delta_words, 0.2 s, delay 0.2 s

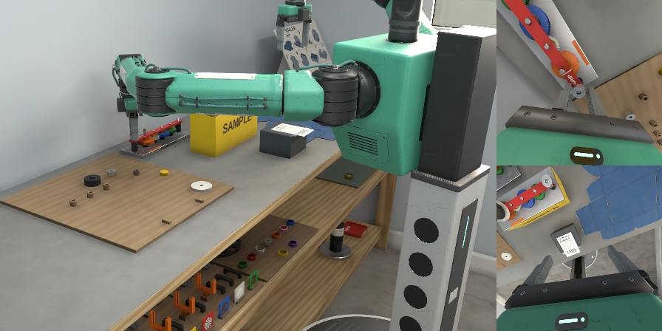R 150 311 1778, 0 100 0, 69 0 72, 110. L -330 568 1619, 0 100 1, 29 1 -96, 32. Base. Camera 1496, 1 38 93, 100 -3 0

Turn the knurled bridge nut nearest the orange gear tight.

R left 1 near 1 L left 2 down 1 near 1 tipaway 0 open 2 B500500500
